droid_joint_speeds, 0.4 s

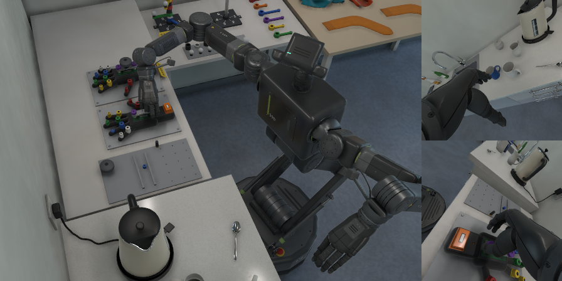R joints 88 84 -80 100 119 -71 -55, 409 -383 937, 0 0 -100, 40 92 0, 35, tips 17 19 125, 24 68 125, 6 68 125, -10 40 66, -22 39 60. L joints 33 105 12 95 105 -91 8, 351 502 1200, 0 0 -100, -100 0 0, 96, tips 15 12 123, 21 -106 124, 4 -106 125, -13 -107 122, -28 -104 102. Torso joints 241. Base. Camera 914 706 2250, -37 -50 -78, -83 55 4

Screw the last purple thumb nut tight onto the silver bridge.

[0.17, -0.14, -0.18, -0.17, 0.01, 0.00, -0.03, 0.75, -0.003, 0.012, -0.002, 0.000, 0.000, 0.000, 0.000, 0.000, 0.000, 0.000, 0.000, 0.000, 0.000, 0.000, 0.000, -0.01, 0.00, 0.00, 0.00, 0.00, 0.01, 0.00, 0.00, 0.000, 0.000, 0.000, 0.000, 0.000, 0.000, 0.000, 0.000, 0.000, 0.000, 0.000, 0.000, 0.000, 0.000, 0.000, 0.001, 0.000, 0.000, 0.000]
